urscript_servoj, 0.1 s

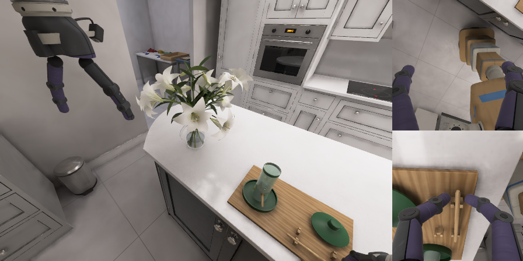R joints 92 78 -127 122 -48 -13 -23, 261 -386 37, 11 18 -98, -86 52 0, 21, tips 0 -19 146, 0 19 147. L joints 166 18 -136 95 -84 67 -131, 312 264 479, 0 0 -100, 0 -100 0, 126, tips 0 75 146, 0 -74 147. Torso joints 649. Base. Camera 99 15 623, 78 15 -61, 19 -98 0
servoj([1.6109, 1.3590, -2.2093, 2.1256, -0.8370, -0.2198, -0.3952]) # right
rq_move(213) # right
set_thumb([0.000, -0.019, 0.146]) # right
set_index([0.000, 0.019, 0.147]) # right
servoj([2.9025, 0.3152, -2.3684, 1.6521, -1.4743, 1.1772, -2.2932]) # left
rq_move(0) # left
set_thumb([0.000, 0.075, 0.146]) # left
set_index([0.000, -0.074, 0.147]) # left
set_torso([0.649])
set_base([0.000, 0.000, 0.0000])

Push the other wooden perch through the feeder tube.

servoj([1.5329, 1.3668, -2.1275, 2.1187, -0.8473, -0.2266, -0.4067]) # right
rq_move(214) # right
set_index([0.000, 0.018, 0.147]) # right
servoj([2.8989, 0.3231, -2.3602, 1.6609, -1.4704, 1.1694, -2.2806]) # left
set_torso([0.651])
set_base([0.000, 0.000, -0.0003])
